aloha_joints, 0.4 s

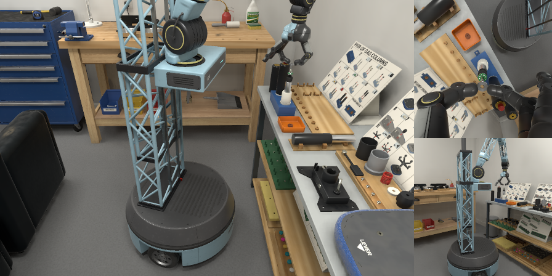R joints 17 20 50 130 -24 40 -114, 479 216 1004, 0 0 -100, -96 29 0, 16, tips 0 -22 158, 30 114 165, 0 18 160, -30 114 166. Torso joints 509. Base. Camera 493 -1124 1450, -24 80 -55, 96 29 1
[0.290, 0.345, 0.867, 2.262, -0.411, 0.691, -1.981, 0.11, 0.000, -0.022, 0.158, 0.030, 0.114, 0.165, 0.000, 0.018, 0.160, -0.030, 0.114, 0.166, 0.509, 0.000, 0.000, 0.000]

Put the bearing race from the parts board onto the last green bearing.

[0.261, 0.371, 0.839, 2.271, -0.448, 0.662, -1.947, 0.09, 0.000, -0.021, 0.157, 0.030, 0.114, 0.165, 0.000, 0.016, 0.159, -0.030, 0.114, 0.165, 0.509, 0.000, 0.000, 0.000]
